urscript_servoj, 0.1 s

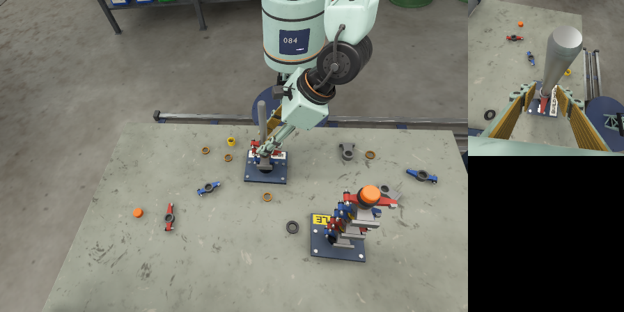R joints -8 44 118 -56 37 -32, 700 -78 184, 0 -50 -87, -100 -1 0, 58. Torso joints 162. Camera 1156 -19 837, -51 -19 -84, -14 98 -14
servoj([-0.1343, 0.7621, 2.0546, -0.9747, 0.6399, -0.5639])
rq_move(172)
set_torso([0.162])

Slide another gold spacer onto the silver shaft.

servoj([-0.1708, 0.7383, 2.0435, -0.9127, 0.6707, -0.5984])
